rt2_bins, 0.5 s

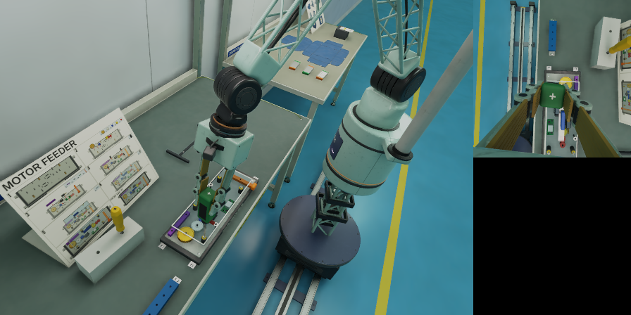R 614 592 1039, 9 19 -98, 90 -44 0, 41. Base. Camera 538 1105 1705, 2 -73 -68, -98 -15 13

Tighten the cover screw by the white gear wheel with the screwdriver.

0 128 128 124 128 128 128 211 128 128 128
